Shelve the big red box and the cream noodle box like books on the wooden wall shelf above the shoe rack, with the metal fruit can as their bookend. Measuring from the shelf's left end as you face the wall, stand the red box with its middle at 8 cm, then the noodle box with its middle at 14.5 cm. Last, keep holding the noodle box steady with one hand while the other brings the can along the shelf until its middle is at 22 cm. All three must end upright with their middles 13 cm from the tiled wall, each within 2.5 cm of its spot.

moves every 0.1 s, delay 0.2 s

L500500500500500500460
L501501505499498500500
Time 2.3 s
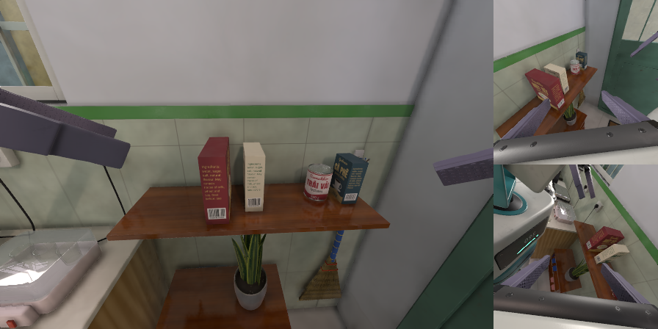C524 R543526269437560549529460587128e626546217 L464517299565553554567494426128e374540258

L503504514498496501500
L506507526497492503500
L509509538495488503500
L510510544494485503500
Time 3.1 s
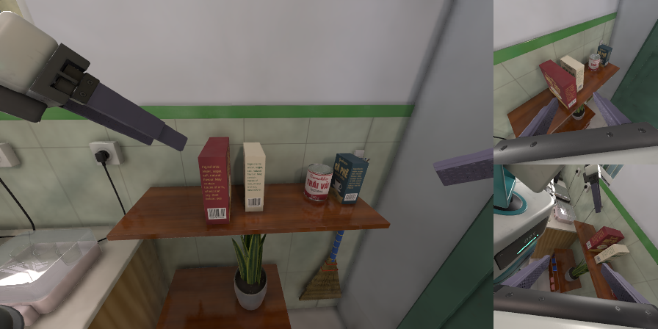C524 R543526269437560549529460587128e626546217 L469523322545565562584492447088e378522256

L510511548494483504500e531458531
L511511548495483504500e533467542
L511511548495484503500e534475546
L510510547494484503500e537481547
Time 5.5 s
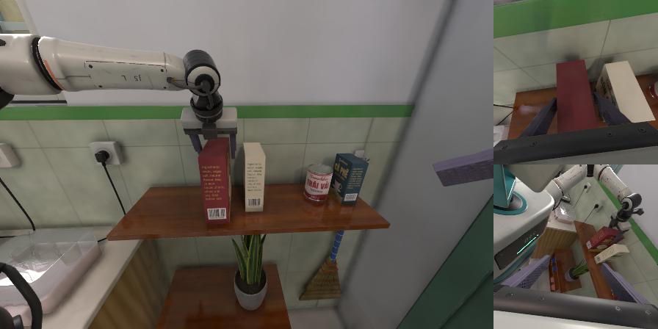C524 R543527269437560549529460587128e626547217 L479551375496583556600500507088e416497302

hold
hold
hold
hold
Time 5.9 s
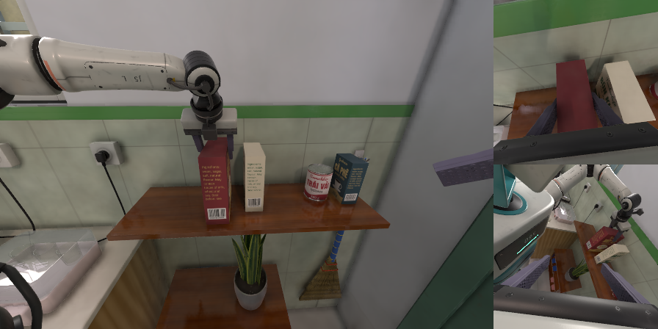C524 R543527269437560549529460587128e626547217 L479551375496583556600500508070e416497302

L500498500
L500495500500500500497
L500491501
L501487500
L501489499
L500491498
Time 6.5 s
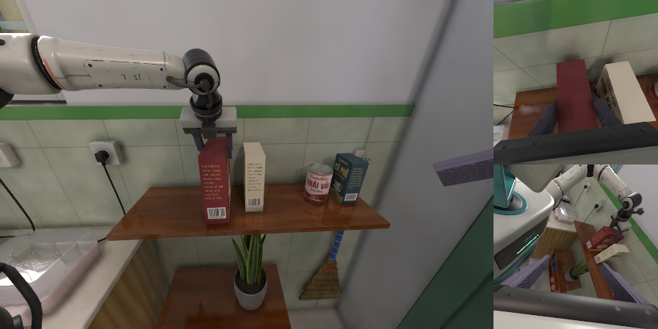C524 R543527269437560549529460587128e626547217 L479550375496583556600500508069e416497302

hold
hold
L499498499501500500496
L491498499
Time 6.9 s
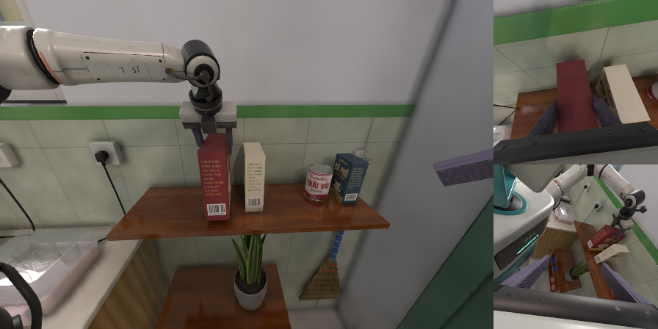C524 R543527269437560549529460587128e626546217 L479547375496583556600500507069e416496301

L481498498500500500500
L468498497
L458498497
L451498497e462533492
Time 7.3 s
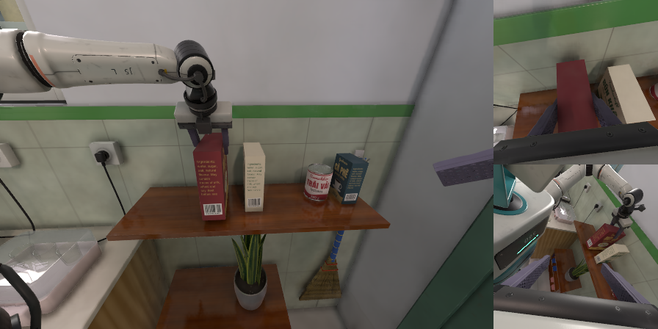C524 R543527269437560549529460587128e626547217 L475547375496582557600500507069e412497300

L450498497
L450498497
L450497496
L449498496
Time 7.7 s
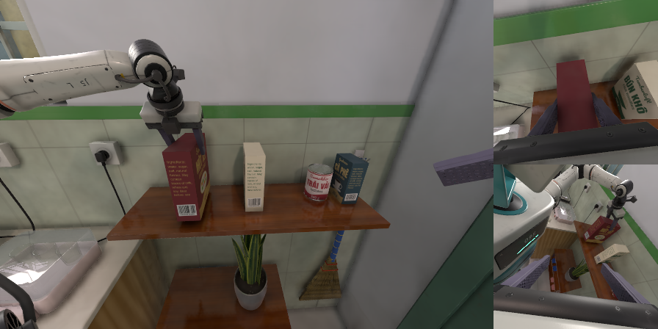C524 R543526269437560549529460587128e626547217 L455547374496582556600500507069e397511297

L452498497
L465499498
L479499498
L485498498
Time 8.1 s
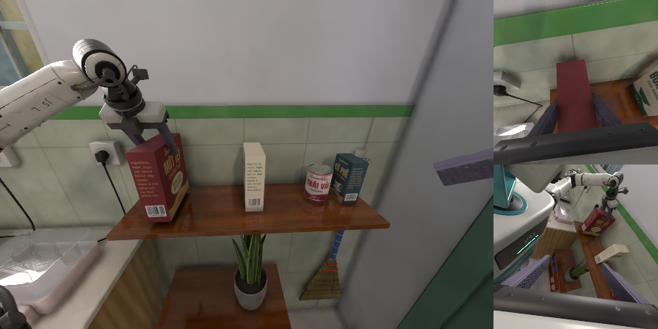C524 R543526269437560549529460587128e626547217 L434547372496582557600500507069e387533296

L485497498
L485499498e505518507
L486500498
L488503498
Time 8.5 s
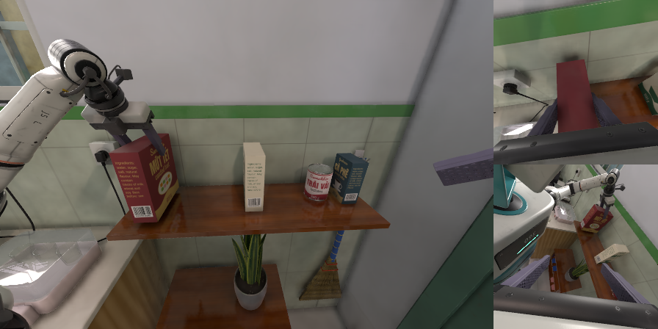C524 R543526269437560549529460587128e626546217 L426547372496583556600500507069e389545301

Re501500500 L489507498e494508491
L492508498e494505491
hold
hold
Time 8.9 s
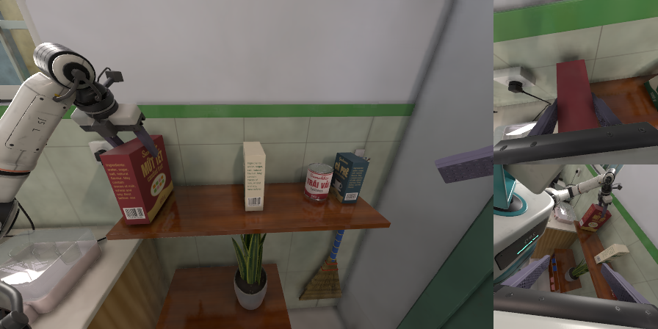C524 R543526269437560549529460587128e626546218 L420549371496583556600500507069e389551301

hold
hold
L500500499500500500515
hold
hold
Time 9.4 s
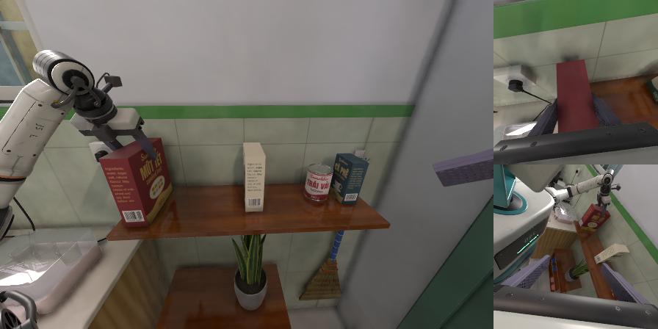C524 R543527269437560549529460587128e626547217 L419551371496582557600500507069e388553299

hold
hold
hold
L500495500
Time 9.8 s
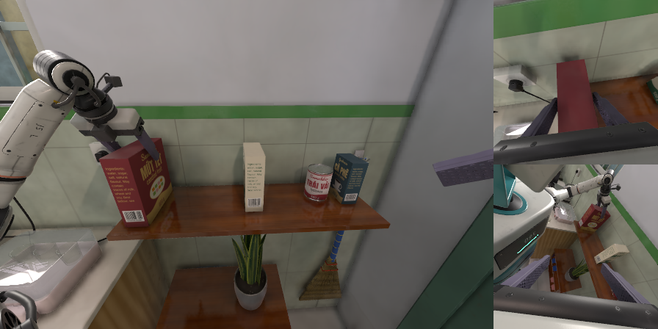C524 R543527269437560549529460587128e626547217 L419550371496582557600500507084e388553299

L500483500
L501470500500500500494
L504459500
L514461501
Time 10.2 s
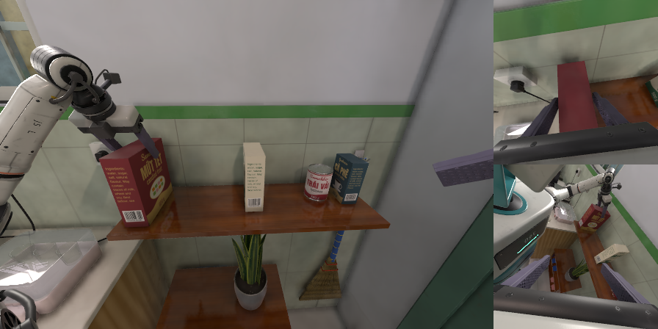C524 R543527269437560549529460587128e626547217 L419547371496582557600500507084e388550300

L532477503
L547493504
L552502505
L553504505501501500500
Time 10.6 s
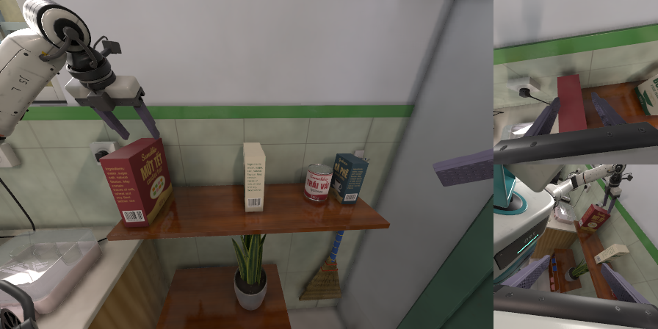C524 R543527269437560549529460587128e626547218 L426533372496583556600500508078e390531300

L553505504e520473508
L553505504
L553506505501500499500
L553505505
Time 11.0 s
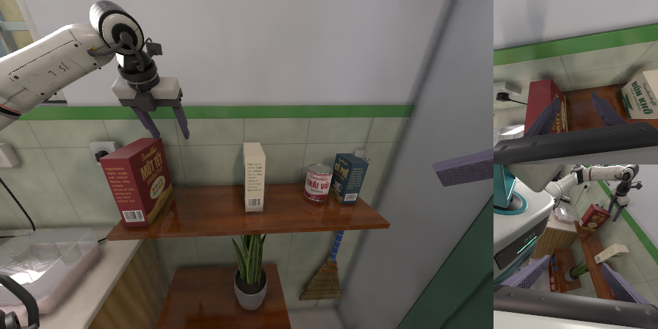C524 R543527269437560549529460587128e626547218 L449534374495582557600501507078e397517302

L553505504501501499500
L553505505501501499500e536480511
L552505505e539483511
L552505505e542485510
